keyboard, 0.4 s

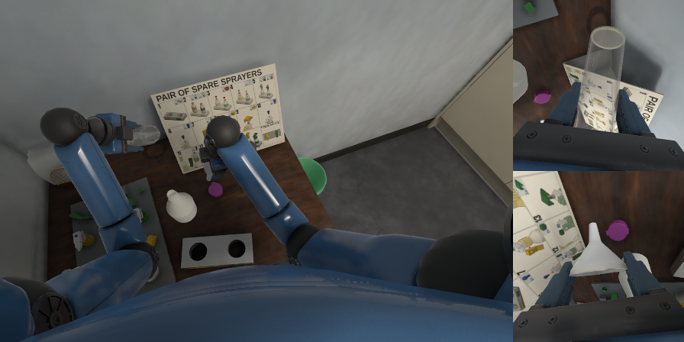R -132 656 377, -26 95 18, 29 26 -92, 72. L -345 579 418, 15 85 50, -4 -50 87, 52. Base. Camera 830, 0 88 47, 100 0 0

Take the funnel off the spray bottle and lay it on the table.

R> d49 f82 w32 i3 q22 l23 x5 L> x10
